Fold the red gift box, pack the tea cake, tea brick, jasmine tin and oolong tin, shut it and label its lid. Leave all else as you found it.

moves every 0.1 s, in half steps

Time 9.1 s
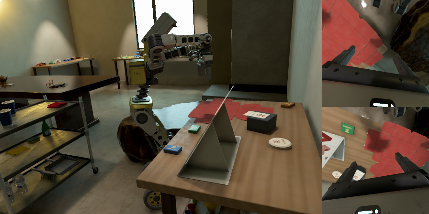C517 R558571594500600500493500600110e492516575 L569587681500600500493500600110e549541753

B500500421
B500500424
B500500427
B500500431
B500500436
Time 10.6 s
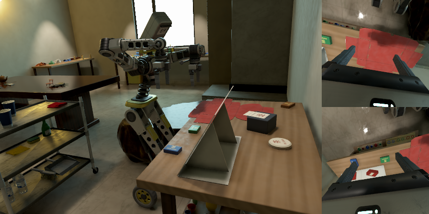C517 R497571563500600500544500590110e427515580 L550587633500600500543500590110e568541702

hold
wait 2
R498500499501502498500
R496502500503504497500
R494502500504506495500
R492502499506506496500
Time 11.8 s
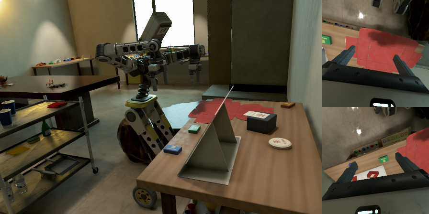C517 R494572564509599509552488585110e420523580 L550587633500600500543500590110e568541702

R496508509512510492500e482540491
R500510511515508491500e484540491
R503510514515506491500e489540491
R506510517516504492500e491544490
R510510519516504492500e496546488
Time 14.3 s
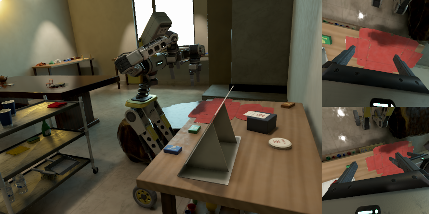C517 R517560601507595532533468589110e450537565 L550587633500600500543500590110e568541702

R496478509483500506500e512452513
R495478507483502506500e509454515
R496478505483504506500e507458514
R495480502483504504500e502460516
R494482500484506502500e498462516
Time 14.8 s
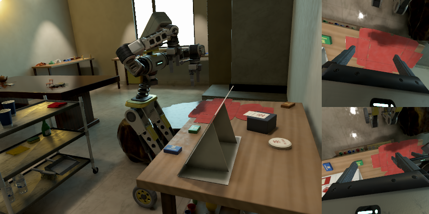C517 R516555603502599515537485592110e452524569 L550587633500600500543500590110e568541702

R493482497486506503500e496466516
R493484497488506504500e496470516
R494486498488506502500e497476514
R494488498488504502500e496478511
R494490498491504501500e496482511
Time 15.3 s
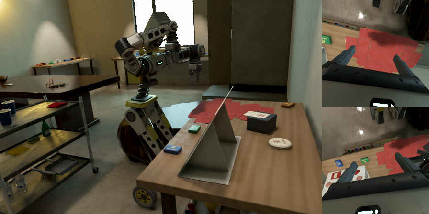C517 R515551602501600504542496591110e451517573 L550587633500600500543500590110e568541702

R494494498496504500500e494488509
R496496499497502501500
R498496499497500501500
hold
hold
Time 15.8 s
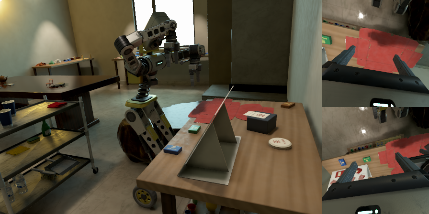C517 R513549602500600500543500590110e450515574 L550587633500600500543500590110e568541702

hold
R511526504501500498460 L511510522500500500460
R523552512503500499460 L522522548497500501460
R534576518503500499460 L534532570497500503468
R539590520503502499489e529510492 L541536581497500503500
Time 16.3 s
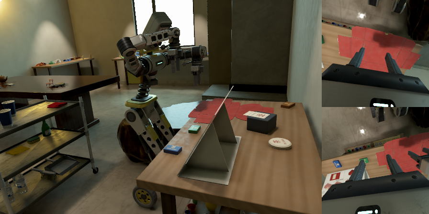C517 R519562605501600501543498590060e453517573 L556592644499600498543502590061e573544712

R541596521505502498500e535508495 L541540586497500503500
R541596521505500498500e541512495 L542540588497500501500
R541596521503500497500e547516495 L542540588497500501500
R541594521503500497500e553516498 L542538588497500503500
R542594519506500496500e555520498 L542538588497500503500
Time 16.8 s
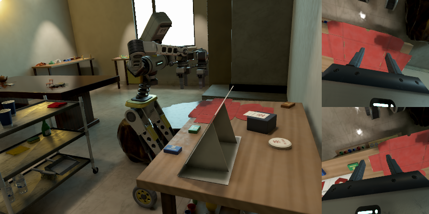C517 R529586610502600505544495590060e466520572 L566601666498600495543506590061e579552740

R542596519e558534495 L540540587497502503500
R542596519503500497500e562548495 L541540586496502500500
R541596521503500497500e559546498 L542542584497500501500
R533598515503502497500 L534558572497500501500
R522598509e542558498 L526572554497500501500
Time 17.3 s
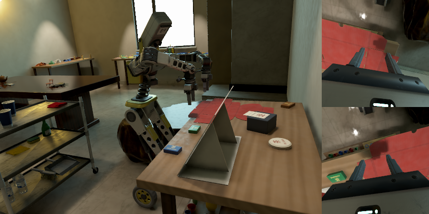C517 R540612615504600509544491589060e483531572 L577614688496599491544510589061e573558765

R511580504501500498500 L515568528
R504556501 L505550509
R501528498501500498500 L500528500
hold
hold
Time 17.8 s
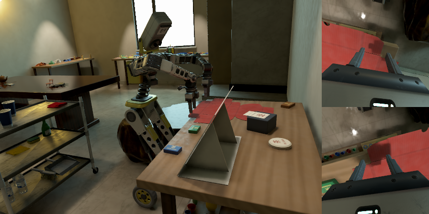C517 R541626615505599509544489589060e487539571 L579626692496599490544510589061e571563768

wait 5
L501498498
hold
L500500500
hold
R499516502 L500516500
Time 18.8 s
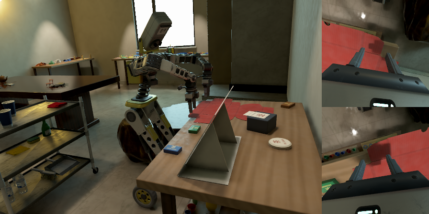C517 R541625615505599509544489589060e487539571 L579625692496599491544510589061e572562768

R497544501 L500544500
R497556501500502500500e510542497 L500556500
R499544502e504542495 L501546498
R504526510e510524502 L496526490500502500500
R512512524e523508512 L488510476
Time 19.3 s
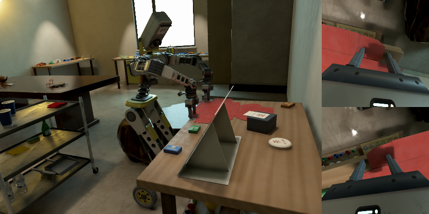C517 R541635616505599509545490589060e489547571 L579635691496599491544510589061e572566766

R516506530 L485506468
R514504525 L488504476
R510498519 L490498481e504494495
R510484519509498495500 L489484480491502505500
R511470522516498492500 L489470480484502507500
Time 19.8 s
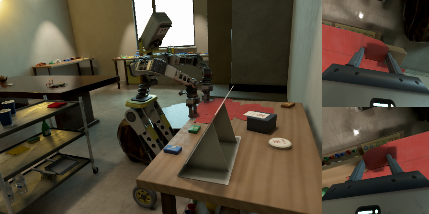C517 R542635618503600507545493589062e492546573 L578635689496600493544507590063e573566763

R513456522522500487500 L486456477477502510500
R513452527530500484500 L484452474471502514500
R515450532535500482500 L482452469465502518500
R518452540541500480500 L478456463459502520500
R522460548541498480500e465514486 L476462453459502520500
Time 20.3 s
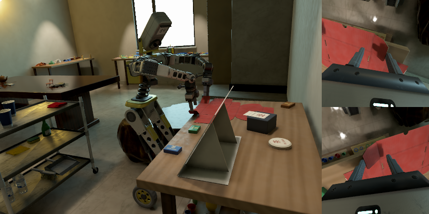C517 R544622622514595528543468584062e480546567 L576622685487595471542532585062e570563771

R529476557535498482500 L469476442465502518500
R533496567527500487500 L463496431472502515500
R536522571521500491500 L462522429482502512500
R533548567517498494500 L464548434487502510500
R525568549512498496500 L475568451490500509500
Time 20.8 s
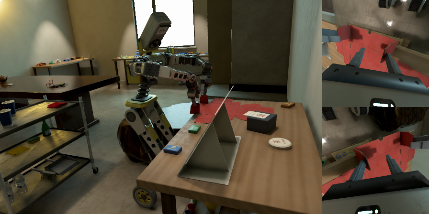C517 R551620637522586546539448576060e486551569 L568620670477586454538551577061e571568766

R520538536512500492500e524526510 L483538463487500506500e501522487
R507532520 L487534484490500503500
R503532508503500497500 L495532491
R501524503 L499524497
R500512500 L500510500
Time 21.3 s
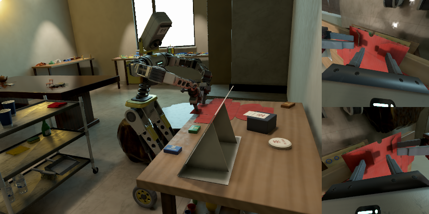C517 R554629643526582551537443573060e490556571 L565629665475582448537557573060e571573764

hold
hold
R496478490 L505478509
R492448482 L510448517
R493418474500500500500 L517418522
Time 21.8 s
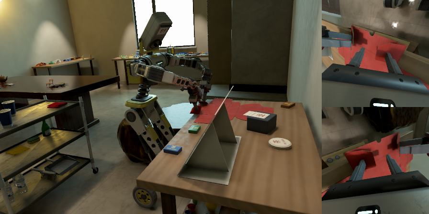C517 R554624641526582551537443573060e487554570 L566624666475582449537557573061e571571766

R499404465497500501500e468450489 L528404522503500499500
R517406453491500505500e484448498 L547406517510500496500e509448499
R534416443484500507500 L566416507514500493500
R551440432480500507500 L585440498517500490500
R563464424477500510500 L598464497522500487500
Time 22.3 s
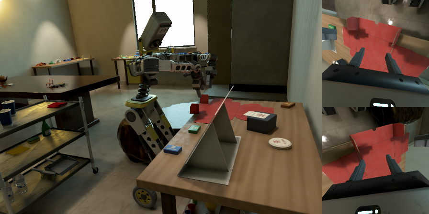C517 R558602629523587544539450578060e485542570 L579602670479587455539550577061e574559763

R570484418476500512500 L609482497525500486500
R571496414475502509500e557486534 L612496496525500486500
R571508414475502509500e561486542 L612508496523500486500
R570516416475500509500 L609518497524500484500
R563540424475500509500 L600542497523498486500
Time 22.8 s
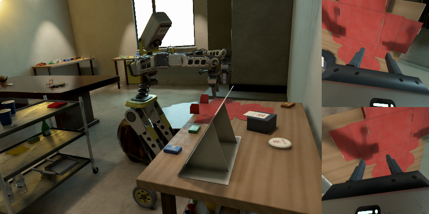C517 R579600604513597521543475587060e501539580 L611600669491597478544524586061e579554742

R553568433477502508500 L586566496518498488500
R541590447483502506500 L565590498515500491500e493526437
R529598466488500504500 L545598501510500491500e493536452
R516584483 L523584501e493536474
R505562493 L508564501e496528488
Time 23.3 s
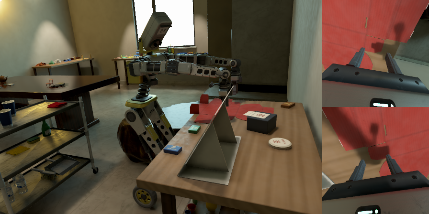C517 R588619592507599509544489589060e513552590 L626619668498599489545511589061e577560726

R501532498 L500532500
hold
L500502500
hold
R500506500 L500506500
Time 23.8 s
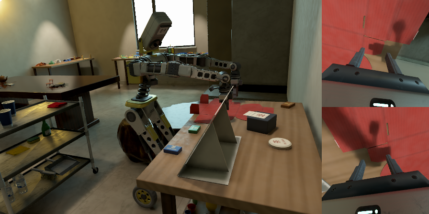C517 R588625592508599508544489589060e514554591 L626625668498599489545511589061e577562726

R503532499 L502530501
R504556500500498500500 L501556503500498500500
R506556502 L500556500
R504536506 L498536495
R508516518 L492516484
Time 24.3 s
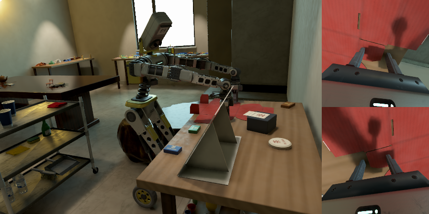C517 R589635592508599508544490589060e516561594 L626635668498599489544511589061e576568724

R514506529 L485508472
R514506529 L484506470
R510502519 L490502477
R508492518505498498500 L489492478
R508478518509498495500 L487478478490502504500
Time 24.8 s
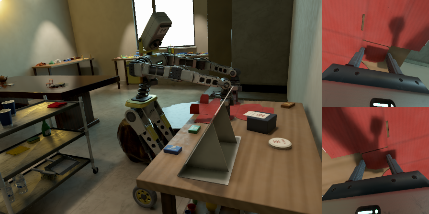C517 R591635594507600506544492589062e518561596 L625635666500600491543508590062e576568721

R508462523516498492500e489480480 L487462478482502508500
R508456527524498488500e484480474 L486456475476502512500
R511456530532498485500e477484471 L484454470468504515500
R514454536537498483500e475494471 L482452465463504517500
R518456546540498482500 L477454456460502518500
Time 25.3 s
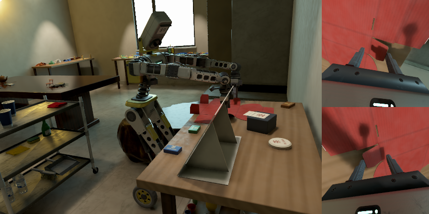C517 R592623597517596524542471586061e513556589 L624623663491596472543529586062e577564728

R521470554539498483500 L473468448462502519500
R528488565530498489500 L468486435470502516500
R532510575521498491500 L465510427480502511500
R534536576517498494500 L465536427485502509500
R528560563513498499500 L471560439490502509500
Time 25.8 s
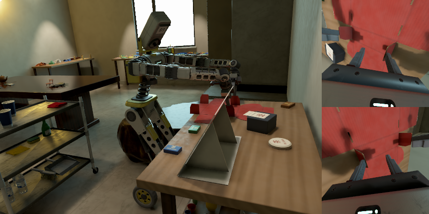C517 R598614611527586544536449578059e514560591 L617614649482586452540551576059e576567725

R523556544512500496500 L482556454489500506500
R510532528509500493500 L485532472490500504500
R504532512 L490532487
R504532506503500499500 L496532494497500501500
R501518503 L500518500
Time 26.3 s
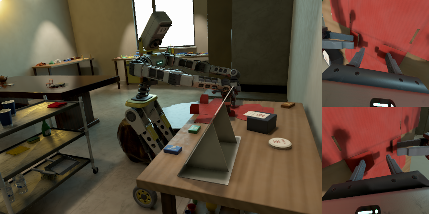C517 R602629619528582550534443574060e517568597 L613629641477582447538557573060e573574719

R500506500
hold
hold
R496476490 L506476511e510484519
R490444481e486462466 L511446522e517470533
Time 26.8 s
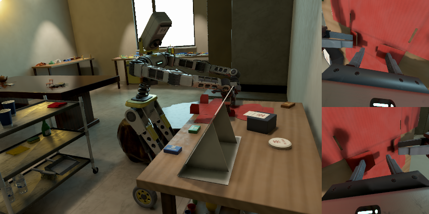C517 R602626618528582550535443574060e516567596 L614625643478582447538557573061e574573721

R482412471497500501500e481442456 L513412533503500499500
R472398467495500502500e469432453 L509396542505500498500
R456400459491500507500 L504400560510500496500
R439414454485500511500 L495414576517500494500
R420444448477500514500 L492446596525500491500
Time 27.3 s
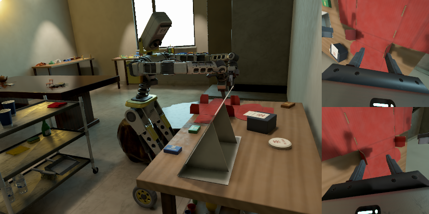C517 R590601607523588542538452579060e507550583 L615601658482588456540548578061e578560736

R407472441472500515500 L491472608530500489500
R401494436472500517500e433460458 L488492616530500489500e490474578
R401508434471500518500e438466466 L488506616530500489500e488478577
R410534440472500517500e447484472 L488534610530500490500e486494568
R421562449477500514500 L490562593527500492500e485512554
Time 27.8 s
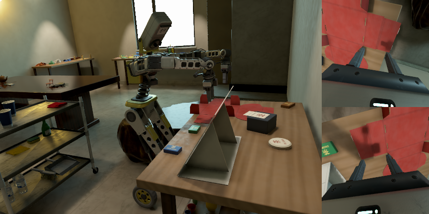C517 R564604591510598517543481588060e489541572 L612603689493598482543519588061e576554757

R440588461482500512500 L494590569520500493500e485526542
R461600474488500508500 L497600546513500494500e490532524
R481586488 L499586523e494528510
R493562495 L499562508e497522501
R500532500 L500532500e502508494
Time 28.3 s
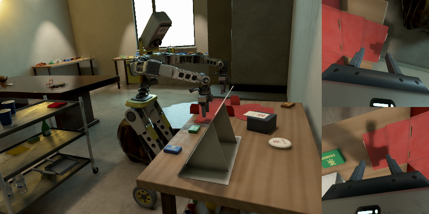C517 R556625586505599510544489589060e486547570 L611625698496599490543511589061e574561763

Le501502498
L501498498500500500500
R500498500
R500506500 L500506500
R501532498 L498530499
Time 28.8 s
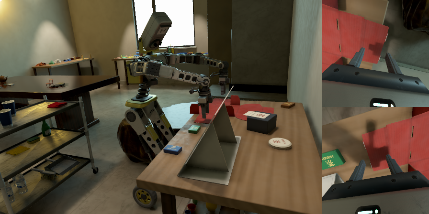C517 R557626586505599510544489589060e486548570 L611625697496599490543511589061e574562762

R501556498 L496554499
R500554500 L498552499
R503536503 L497532497
R508516518 L492512484
R514508529 L488504471
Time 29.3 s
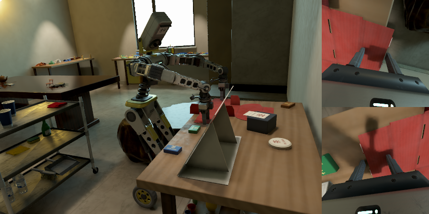C517 R557636587504600508544490589061e489553571 L609635695496599490543510590061e574566760

R514506529 L490502477
R510502523503498499500 L493498484
R510488523501498498500 L490486481500500500500
R510468523498498499500e514476508 L489468478503502499500
R511448526495498502500 L488448476509502495500
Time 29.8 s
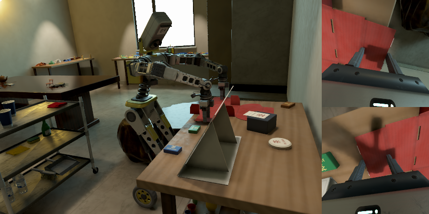C517 R558632589501600502544497590062e492551572 L609631694499600497543503590063e575565758

R512438529489500506500 L488440471513502494500
R514446534484500507500 L485446464516502493500
R517458537484500507500 L483458463516502492500e512474453
R526468554490498504500 L473470448511502494500e511480446
R531478562494500504500 L470480440505500498500e508484447
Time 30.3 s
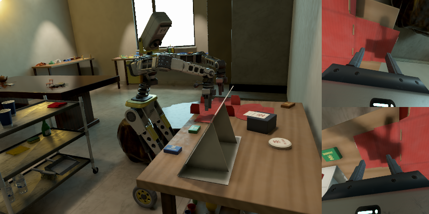C517 R563620600495599489543512589060e501542579 L604620683506599511544488589061e578558747

R530500564e544500540 L471500439e505500446
R527520556 L475518445
R521528545506500496500 L479528455495500502500
R513534531511500494500 L484534470490500504500
R499536497516500492500 L501538503484500508500
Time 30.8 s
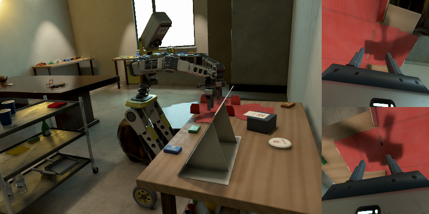C517 R569625611497600493544508589060e509546586 L598625672504600508544492590061e578561737

R484544465519500490500 L518544535479500509500
R477546454518500492500 L523546546482500508500
R481542462514498493500 L517540537486500507500
R493526484511500494500 L508526516489500506500
R504506506508500497500 L498506495490500503500
